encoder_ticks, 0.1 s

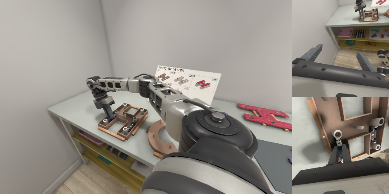R joints 85 45 -88 63 -88 104 104, 493 -354 34, -29 -3 -96, -95 -8 29, 13. L joints 33 54 4 104 -77 84 -61, 466 278 225, 45 -76 -47, -87 -25 -42, 110. Torso joints 290. Base. Head -59 29. Camera 85 -77 410, 45 -75 -48, -86 -51 0
3020,2558,1046,2761,1041,3232,3226,13,2426,2666,2092,3229,1175,3001,1356,110,290,0,0,2048,1376,2378

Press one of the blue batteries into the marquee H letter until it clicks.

3006,2556,1042,2757,1039,3214,3222,0,2431,2665,2087,3227,1173,3001,1358,110,289,0,0,2048,1376,2378
